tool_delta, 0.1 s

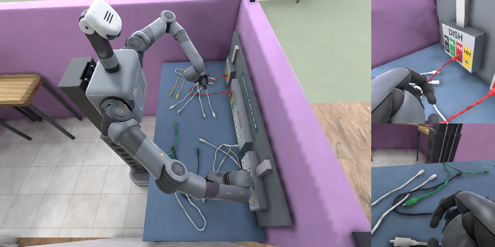R 86 940 186, -25 91 -34, -70 7 71, 6, tips 17 30 108, 25 62 109, 6 44 75, -13 40 66. L 107 849 832, 39 91 -13, -11 -9 -99, 6, tips 18 -31 107, 25 -62 109, 6 -44 75, -13 -40 67. Base. Camera 984, -3 85 53, 100 4 0

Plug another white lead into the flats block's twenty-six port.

R503502499500500500500t500500500i500499499m500500500r500500500 L497501497500501500500t500500500i500500500m500500500r500500500 B499500500
